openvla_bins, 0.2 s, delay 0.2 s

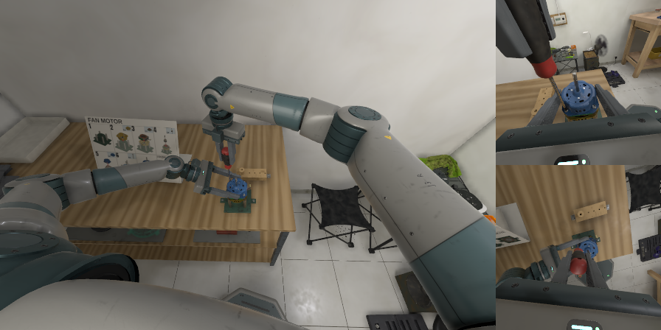R -76 -23 707, 0 63 77, 91 33 -27, 31. L -46 89 793, 88 31 35, -2 78 -63, 83. Base. Head 16 51. Camera 1644, 0 -63 -78

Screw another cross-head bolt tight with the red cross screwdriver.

128 128 128 128 145 149 0 128 128 128 128 128 128 144 128 128 128 128 128
